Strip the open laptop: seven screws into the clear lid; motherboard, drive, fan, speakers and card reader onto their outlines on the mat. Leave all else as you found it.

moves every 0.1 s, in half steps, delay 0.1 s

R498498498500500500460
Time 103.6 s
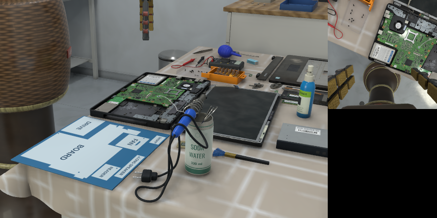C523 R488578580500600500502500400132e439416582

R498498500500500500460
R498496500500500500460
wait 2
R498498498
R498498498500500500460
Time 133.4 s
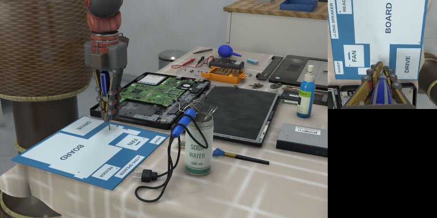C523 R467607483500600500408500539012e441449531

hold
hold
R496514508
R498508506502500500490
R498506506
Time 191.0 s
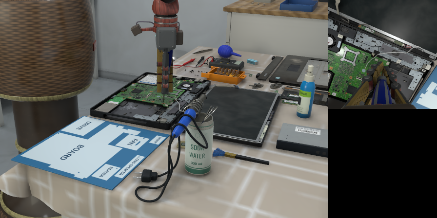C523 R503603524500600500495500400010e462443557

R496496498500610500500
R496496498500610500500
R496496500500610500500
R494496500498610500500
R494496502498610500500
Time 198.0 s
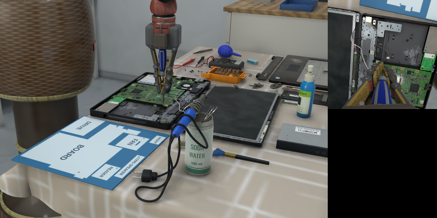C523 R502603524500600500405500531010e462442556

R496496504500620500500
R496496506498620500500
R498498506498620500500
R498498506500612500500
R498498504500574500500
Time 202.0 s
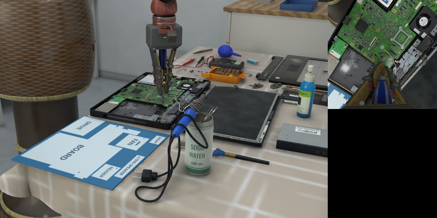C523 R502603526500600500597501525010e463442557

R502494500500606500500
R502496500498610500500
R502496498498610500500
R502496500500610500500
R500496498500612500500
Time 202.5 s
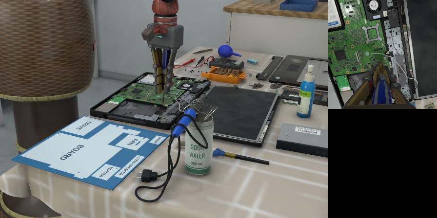C523 R503603525500600500579500439010e463442558

R500496498500612500500
R500496498498610500500
R498496498498610500500
R496496498500610500500
R496496498500610500500
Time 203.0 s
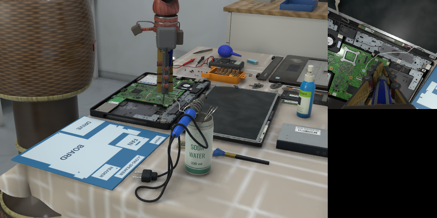C523 R503603524500600500485500401010e463443557

R496496498500610500500
R496496498498610500500
R496496500498610500500
R494496502500612500500
R494496502500612500500
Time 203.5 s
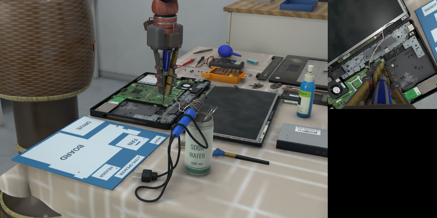C523 R502603524500600500410500456010e462443557

R494496500500610500500
R494496502498610500500
R494498504498610500500
R496496506500610500500
R496496504500610500500
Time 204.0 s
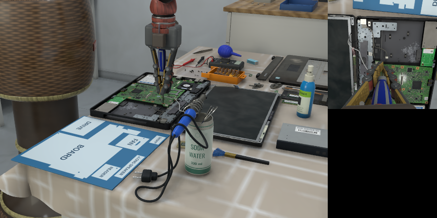C523 R501603524500600500413500549010e462442557

R496496504500612500500
R496498504498612500500
R498498506498610500500
R498496506498602500500
R498498504500568500500
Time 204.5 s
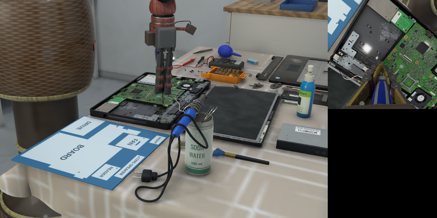C523 R501603525500600500489500599010e462442557

hold
R498500502
R498500502500492500500
R498498502500454500500
R498498500500410500500
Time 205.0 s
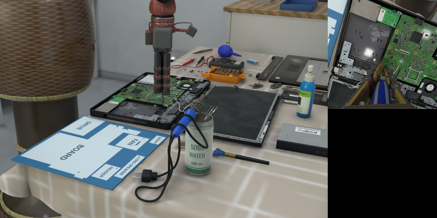C523 R501603525500600500491500600010e462443557

R500498498500386500500
R500498498500380500500
R500498498502380498500
R500498498502380498500
R500498498500380500500
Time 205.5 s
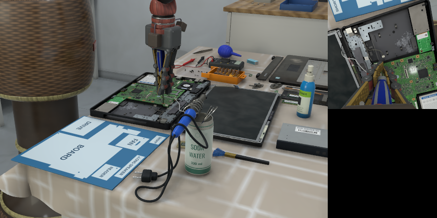C523 R502603524500600500410500544010e462443556

R502498500498380500500
R502498502500380500500
R502498502500388500500
R500498502500426500500
hold
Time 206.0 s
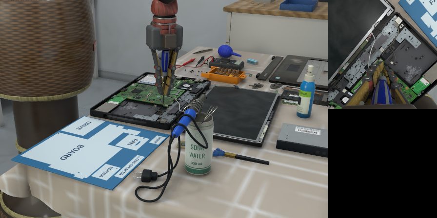C523 R502603524500600500411500454010e462443557

hold
R498498502500500500500
hold
hold
R500498504500454500500
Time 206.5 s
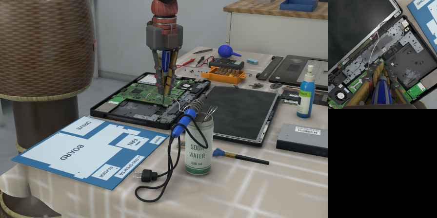C523 R503603524500600500413500451010e462443557

R500498504500408500500
R500498506500382500500
R500498506500382500500
R500498506500380500500
R500498506500380500500
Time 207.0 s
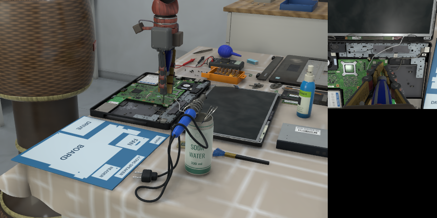C523 R503603524500600500486500401010e463443557

R498498506500380500500
R498498506500388500500
R498498504500426500500
Re513502489
hold
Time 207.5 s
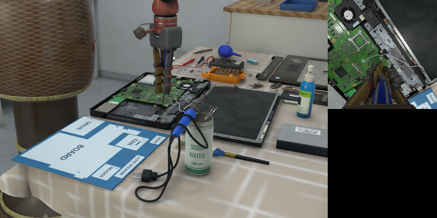C523 R503603525500600499557500418010e463443557

R498498502500500500500
hold
R498498502500496500500
R498498502500460500500
R496498504502414500500
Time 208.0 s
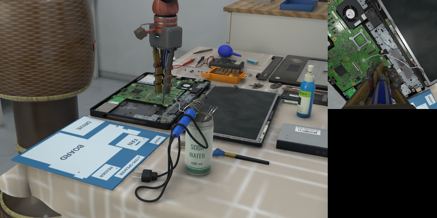C523 R503603525500600500565500424010e464443557

R496498504502388498500
R494498504500382498500
R494498504500380500500
R496498502500384500500
R498498502500422500500
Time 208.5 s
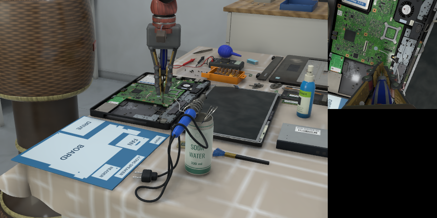C523 R502603526499600500599501515010e463442557

R498498502500466498500
hold
hold
R500496500
R500494500500510500500
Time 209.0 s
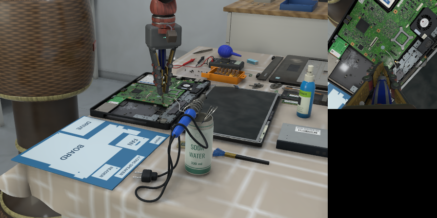C523 R502603526500600500596500530010e463442557

R502492500500548500500
R502492500498590500500
R504494500498614500500
R502496500500618500500
R502496498500620500500
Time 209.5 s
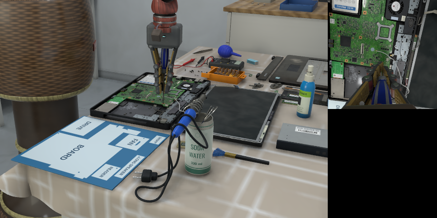C523 R503603526500600500595500468010e463442557

R500496498500620500500
R500496498500620500500
R500496498500620500500
R498496498500620500500
R498496498500620500500
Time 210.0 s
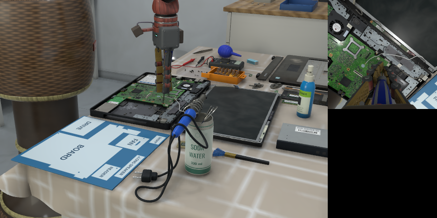C523 R503603525500600500520500402010e463442557

R496496498498620500500
R496496498498620500500
R496496500500620500500
R496496500500620500500
R494496500500620500500
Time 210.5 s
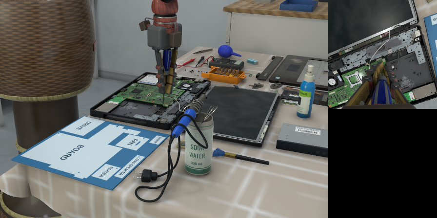C523 R503603524500600500425500434010e463442557

R494498500500618500500
R494496502500620500500
R494496502500620500500
R494496504498620500500
R494496504498620500500
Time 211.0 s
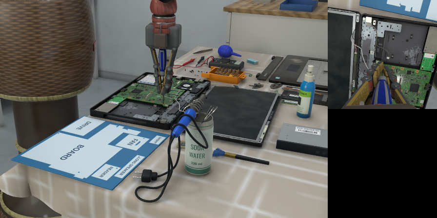C523 R502603524500600500405500532010e462442556

R496496506500620500500
R498496506500620500500
R498498506500620500500
R498498506498612500500
R498498504500572500500
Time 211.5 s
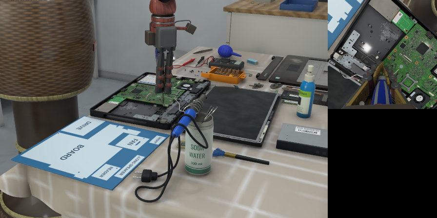C523 R501603525500600500489500599010e462442557

R498498502500530500500
R498500502
R498500502500492500500
R498498500500454500500
R498498498500410500500
